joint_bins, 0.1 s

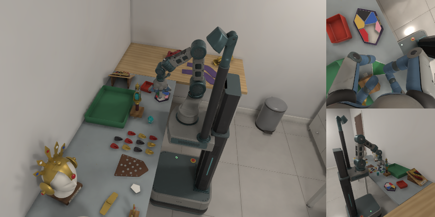R joints 101 -105 1 136 17 41 -113, 292 -222 907, 2 -21 -98, -26 94 -21, 44, tips 0 -32 157, 21 0 125, 0 32 158, -21 0 125. Torso joints 573. Base. Camera 102 1210 2034, 8 -75 -66, -98 -17 8

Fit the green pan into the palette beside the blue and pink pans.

123 147 143 121 134 128 93 47 128 128 128 128 128 128 128 128 128 128 128 128 128 128 128 128
